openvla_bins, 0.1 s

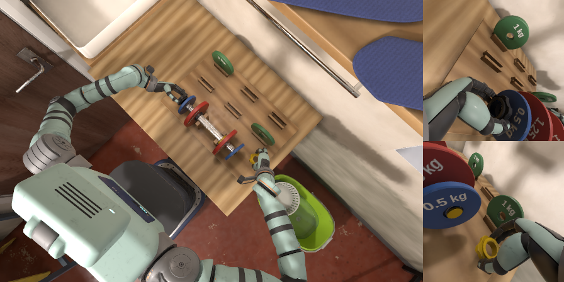R 173 74 1005, -15 7 99, 37 -92 12, 41, tips 13 15 104, 18 68 105, 3 69 105. L -118 -165 1019, 70 70 -11, -48 36 -80, 41, tips 13 -12 105, 18 -66 106, 3 -65 105. Base. Camera 1067, -1 -14 -99

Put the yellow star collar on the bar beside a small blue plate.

127 128 126 134 117 135 82 128 128 128 128 128 128 128 128 128 128 128 128 128 128 128 83 128 128 128 128 128 128 128 128 128 128 128 128
